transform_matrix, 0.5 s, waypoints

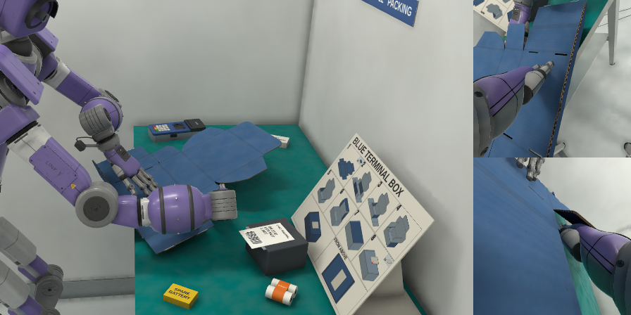R 597 -122 818, 36 33 -87, -17 94 29, 32, tips 54 100 81, 26 141 100, 4 153 103, -18 144 98. L 320 1 848, -12 18 -98, -88 43 19, 31, tips 56 -104 74, 26 -143 97, 1 -156 99, -18 -144 98. Base. Camera 337 -1369 1646, 20 87 -45, 98 -19 6
right matrix: -0.917 -0.168 0.361 0.597 -0.041 0.943 0.332 -0.122 -0.396 0.289 -0.871 0.818; gripper: 0.032; thumb: 0.054 0.100 0.081; index: 0.026 0.141 0.100; middle: 0.004 0.153 0.103; ring: -0.018 0.144 0.098
left matrix: -0.457 -0.881 -0.119 0.320 -0.883 0.434 0.182 0.001 -0.109 0.188 -0.976 0.848; gripper: 0.031; thumb: 0.056 -0.104 0.074; index: 0.026 -0.143 0.097; middle: 0.001 -0.156 0.099; ring: -0.018 -0.144 0.098
base: 0.000 0.000 0.000

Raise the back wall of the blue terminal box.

right matrix: -0.893 -0.215 0.396 0.602 -0.070 0.934 0.349 -0.115 -0.445 0.284 -0.849 0.821; index: 0.026 0.143 0.097; middle: 0.004 0.153 0.102; ring: -0.018 0.145 0.098
left matrix: -0.467 -0.873 -0.138 0.319 -0.878 0.440 0.190 0.002 -0.105 0.210 -0.972 0.835; gripper: 0.029; thumb: 0.056 -0.104 0.075; middle: 0.007 -0.153 0.103
